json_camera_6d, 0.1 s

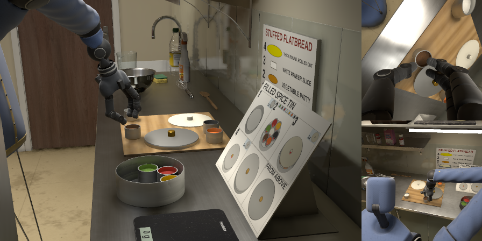R -188 -16 1574, 28 80 52, 64 -56 52, 21, tips 0 -22 177, 15 21 178, -15 21 178. Base. Camera 560, -1 -95 -30
{"arm": {"position": [-0.188, -0.016, 1.574], "rotation": [-0.717, -0.190, 0.671, 0.640, -0.562, 0.524], "gripper": 0.021, "thumb": [0.000, -0.022, 0.177], "index": [0.015, 0.021, 0.178], "middle": [-0.015, 0.021, 0.178]}, "base": [0.000, 0.000, 0.000]}

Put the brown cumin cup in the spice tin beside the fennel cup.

{"arm": {"position": [-0.189, -0.004, 1.580], "rotation": [-0.713, -0.199, 0.673, 0.646, -0.560, 0.519], "gripper": 0.021, "thumb": [0.000, -0.023, 0.177], "index": [0.015, 0.021, 0.178], "middle": [-0.015, 0.022, 0.178]}, "base": [0.000, 0.000, 0.000]}
